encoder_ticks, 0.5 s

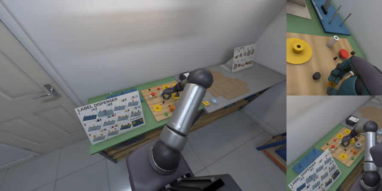R joints 54 55 9 79 38 53 -117, 496 -312 44, 0 0 -100, 73 68 0, 10, tips 15 35 124, 23 60 125, 6 61 125, -10 40 60, -21 40 54. Torso joints 700. Base. Camera 15 122 764, 62 -25 -75, -37 -93 0
2657,2678,2151,2947,2478,2654,722,10,15,35,124,23,60,125,6,61,125,-10,40,60,-21,40,54,700,0,0,2048

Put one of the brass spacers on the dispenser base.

2583,2573,2168,2964,2416,2780,721,0,16,44,121,22,55,124,6,55,123,-11,42,56,-21,42,51,700,0,0,2048
